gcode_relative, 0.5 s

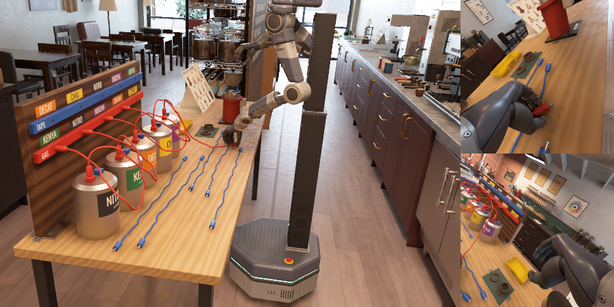R 290 -277 396, 37 30 -88, 78 41 47, 27, tips 16 26 124, 21 67 125, 4 68 126, -13 68 122, -27 70 110. L 266 6 17, -3 -16 -99, -72 69 -9, 24, tips 15 -27 125, 21 -66 125, 4 -66 124, -12 -67 122, -28 -68 110. Base. Camera 23 1914 734, 13 -92 -37, -99 -15 4

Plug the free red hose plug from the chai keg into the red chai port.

T1 G91 G1 X0.0 Y0.0 Z0.0 A0.0 B0.0 C0.0 S26.7
T2 G91 G1 X0.1 Y0.0 Z5.7 A0.3 B0.4 C-2.1 S16.4
T2 M100 (thumb) 1.1 -8.4 -1.9
T2 M100 (index) 0.0 4.1 -0.5
T2 M100 (middle) 0.1 2.1 -0.2
T2 M100 (ring) 0.0 6.1 0.0
T2 M100 (little) 0.0 5.7 0.0
